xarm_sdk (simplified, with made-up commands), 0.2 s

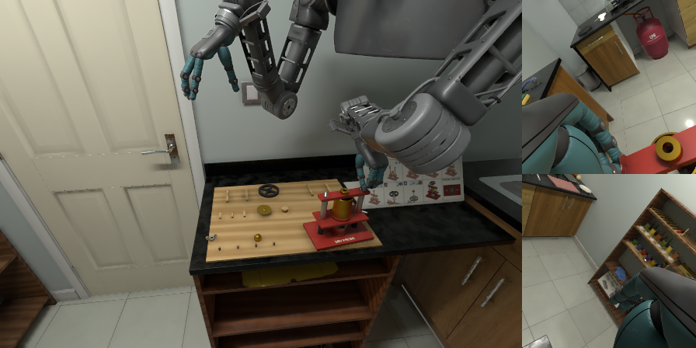R 411 -206 1341, 0 0 -100, 100 0 0, 96, tips 15 -12 123, 21 106 124, 4 106 125, -13 107 122. L 64 33 1058, -2 0 -100, -22 -98 0, 0, tips 16 -40 122, 23 -55 124, 6 -55 124, -10 -42 56. Base. Camera 669 349 1465, -49 -70 -51, -81 58 -2
right.set_servo_cartesian([411.4, -205.7, 1341.4, -179.9, 0.0, 90.0])
right.set_gripper_position(850)
right.move_thumb(14.9, -12.0, 123.1)
right.move_index(21.1, 105.6, 124.2)
right.move_middle(3.9, 106.3, 125.3)
right.move_ring(-12.5, 106.7, 121.6)
left.set_servo_cartesian([64.0, 32.6, 1057.7, 179.8, 0.9, -12.7])
left.set_gripper_position(1)
left.move_thumb(15.6, -39.7, 122.0)
left.move_index(23.0, -55.1, 124.5)
left.move_middle(5.9, -54.6, 124.0)
left.move_ring(-10.0, -42.2, 56.1)
base.move(0.0, 0.0, 0.0)

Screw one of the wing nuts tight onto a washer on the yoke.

right.set_servo_cartesian([411.5, -205.6, 1341.9, -179.9, 0.0, 90.0])
left.set_servo_cartesian([64.7, 31.0, 1055.8, 180.2, 0.3, -41.5])
left.set_gripper_position(0)
left.move_thumb(17.3, -54.4, 115.8)
left.move_index(21.5, -47.2, 121.1)
left.move_middle(5.3, -47.2, 119.9)
left.move_ring(-9.9, -41.9, 56.7)
